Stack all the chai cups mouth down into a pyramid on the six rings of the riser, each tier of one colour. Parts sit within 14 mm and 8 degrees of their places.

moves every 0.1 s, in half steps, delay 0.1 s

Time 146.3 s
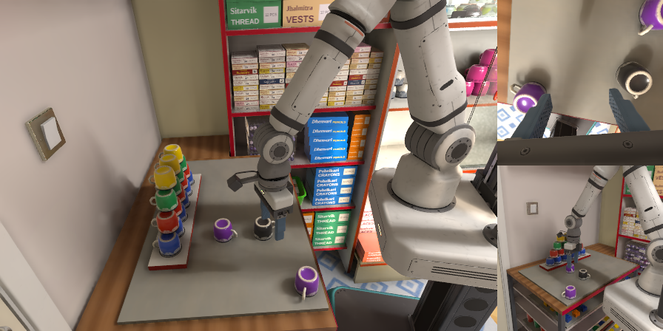C532 R512624376500600500457500590067e564491390

R565548434500460500500
R556542441500462500500
R545534451499466498500
R534526463499474498500
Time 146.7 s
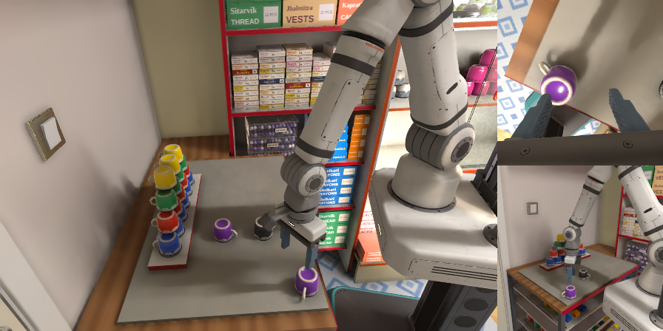C532 R524633363499600500435499576067e563493381

R519516481500484500500
R506506494498494501500
R502500499
hold
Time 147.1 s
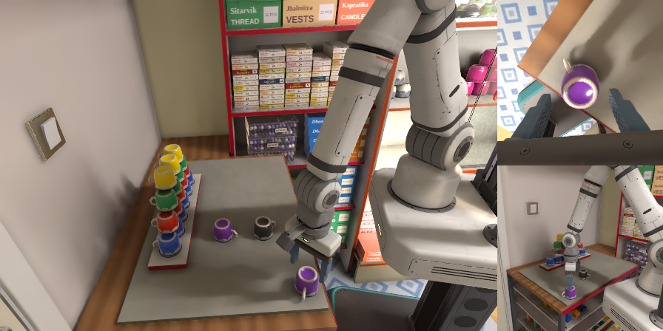C532 R528636359500600500427500569067e563494378

hold
R500510500
R500522500
R500536500500502500500
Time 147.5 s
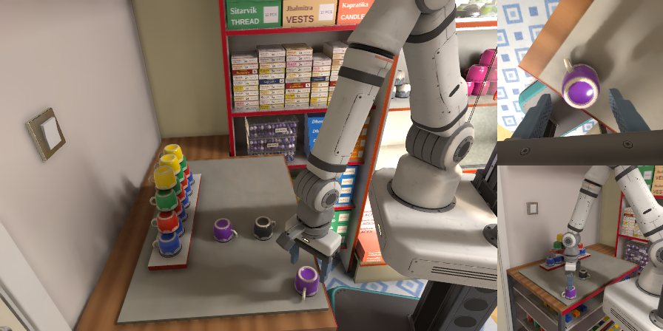C532 R528637359500600499428500569067e562494378

R499540498
R500532500
R500520500
hold
